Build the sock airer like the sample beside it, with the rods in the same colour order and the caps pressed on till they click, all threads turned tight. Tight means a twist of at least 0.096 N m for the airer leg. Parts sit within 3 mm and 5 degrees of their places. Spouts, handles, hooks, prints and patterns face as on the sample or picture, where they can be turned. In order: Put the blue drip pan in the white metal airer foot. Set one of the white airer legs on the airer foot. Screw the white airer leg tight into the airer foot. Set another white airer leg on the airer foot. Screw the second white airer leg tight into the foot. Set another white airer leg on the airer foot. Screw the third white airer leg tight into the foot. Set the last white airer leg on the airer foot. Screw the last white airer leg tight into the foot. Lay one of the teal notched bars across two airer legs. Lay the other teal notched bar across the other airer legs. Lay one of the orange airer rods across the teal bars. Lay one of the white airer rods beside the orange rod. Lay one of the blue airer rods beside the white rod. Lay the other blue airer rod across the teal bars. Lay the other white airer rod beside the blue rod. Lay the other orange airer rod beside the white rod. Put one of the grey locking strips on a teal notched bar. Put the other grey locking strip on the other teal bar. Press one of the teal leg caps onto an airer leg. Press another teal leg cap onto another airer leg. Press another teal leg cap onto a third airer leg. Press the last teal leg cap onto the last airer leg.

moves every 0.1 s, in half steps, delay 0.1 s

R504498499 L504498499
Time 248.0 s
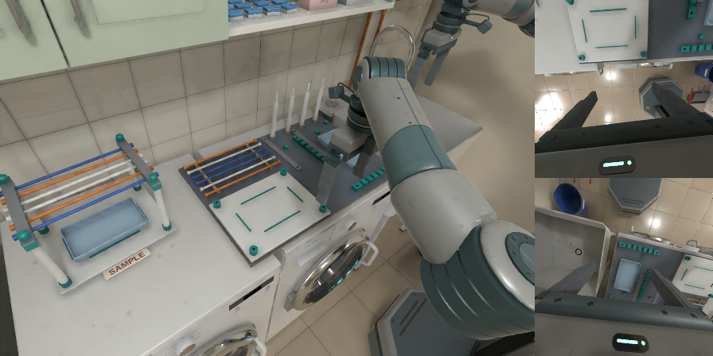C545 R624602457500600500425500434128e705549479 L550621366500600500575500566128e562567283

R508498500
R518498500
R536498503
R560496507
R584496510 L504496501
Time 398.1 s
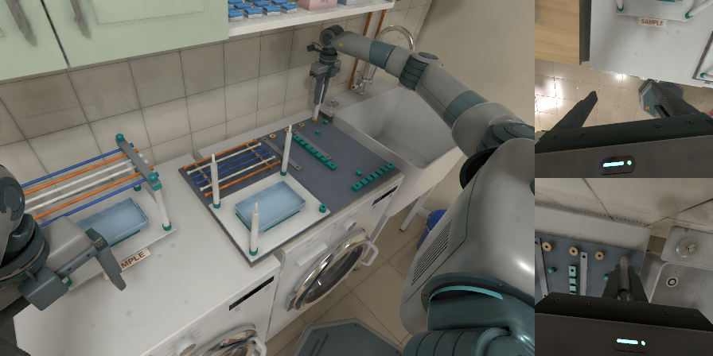C545 R566656526500600500576500565017e629589466 L435621290500600500558500581128e465567211

R494476400500408500500
R492482389498398500500
R494486383498394500500
R493490379498392500500
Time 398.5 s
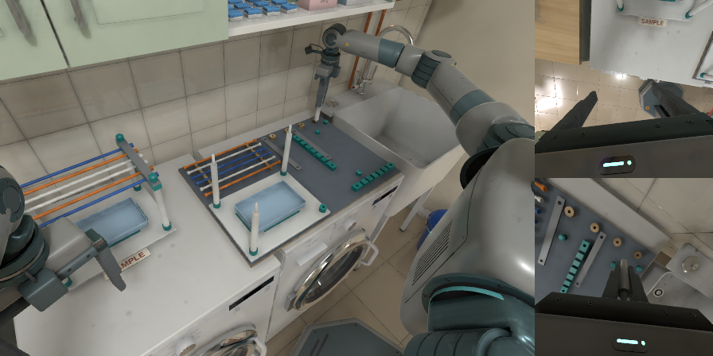C545 R564652511500600501537499593017e638589466 L435621290500600500558500581128e465567211

R493490379498390500500
R493492377498390500500
R493492377498390500500
R493494377498392500500
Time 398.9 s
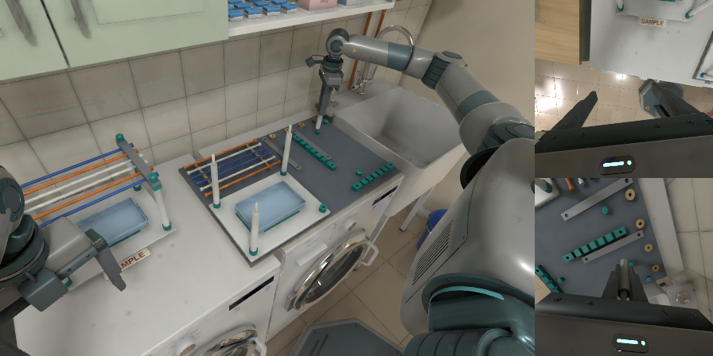C545 R563651492500600501478499598017e645589465 L435621290500600500558500581128e465567211

R493494377498392501500e511496499
R491496376498390501500
R491496376498390500500
R493496377498390500500
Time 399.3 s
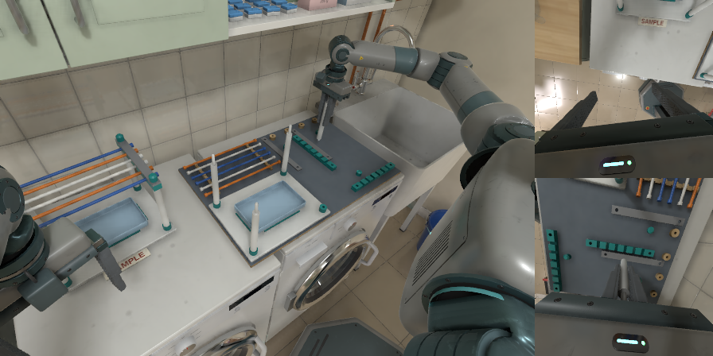C545 R562650473499600501427499569017e647588465 L435621290500600500558500581128e465567211

R493496379500392500500
R493496379500392500500
R493496379500392500500
R493496377498390500500e466500506
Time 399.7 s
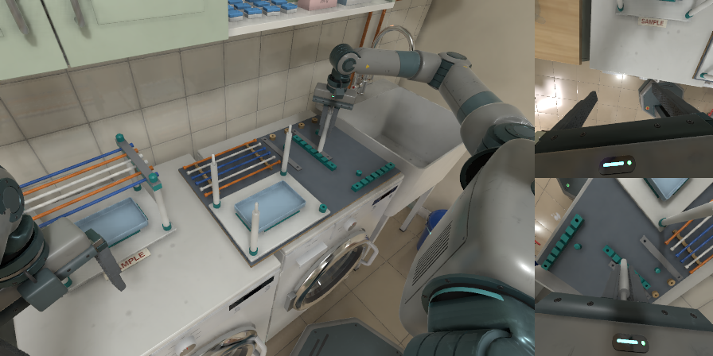C545 R560650454499600501401499516017e645589465 L435621290500600500558500581128e465567211

R493496377498392500500e455498507
R493496379500392500500e449496506 Le499496504
R493498379500392500500
R492496381500392500500
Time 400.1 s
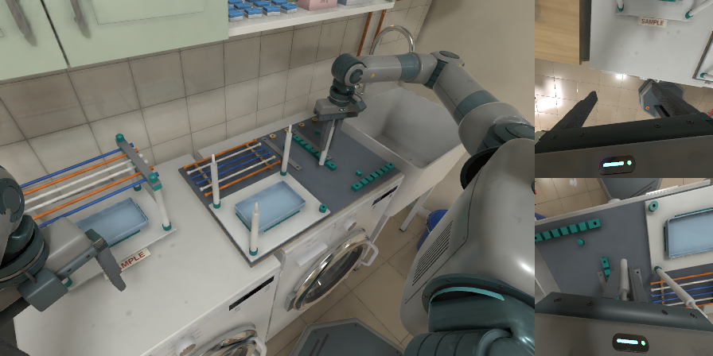C545 R559650435499600500409499458017e637589466 L435621290500600500558500581128e465567211

R492498381500392500500
R494498381500392502500
R494498381500392502500e408502498
R496500384500392500500
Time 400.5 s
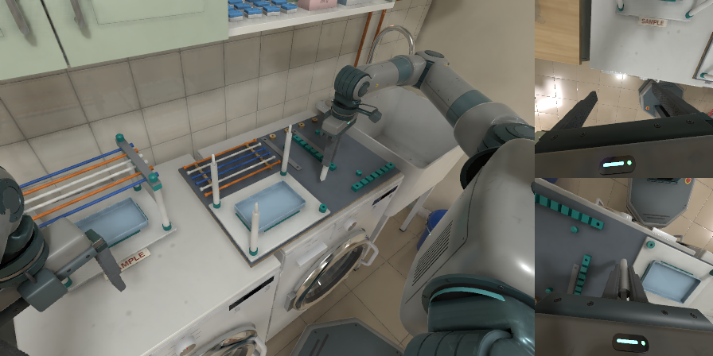C545 R557649416498600500449499414017e625590466 L435621290500600500558500581128e465566211

R495504394500400500500
R496510406500412500500
R498518434500438500500
R500520459500462500500
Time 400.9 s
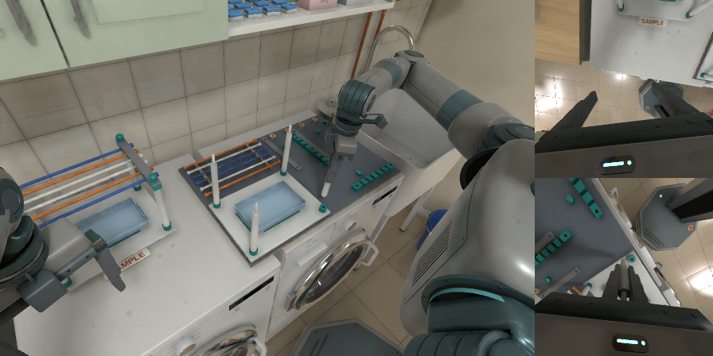C545 R556650400498600500500500400017e610591465 L435621290500600500558500581128e465567211

R502516482
hold
hold
R502500500500500502500
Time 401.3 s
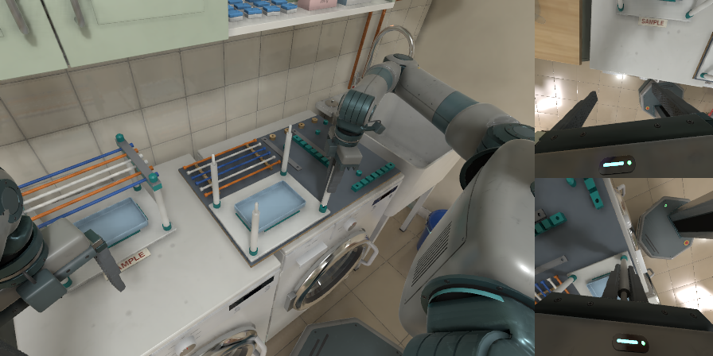C545 R556653396499600500512500401017e607593464 L435621290500600500558500581128e465567211

hold
hold
hold
hold
